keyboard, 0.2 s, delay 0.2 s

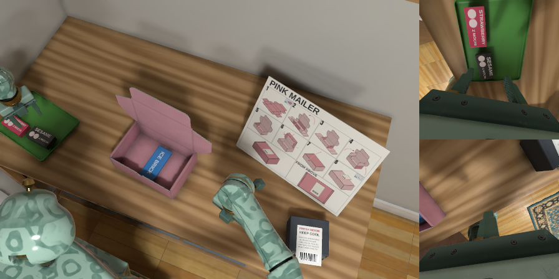R 61 1119 309, -1 100 -1, 77 0 -64, 0. L -620 1156 663, 1 100 -1, 77 0 64, 66. Base. Camera 2100, 0 89 45, 100 0 0

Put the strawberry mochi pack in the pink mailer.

L> a31 f2 w9 q5
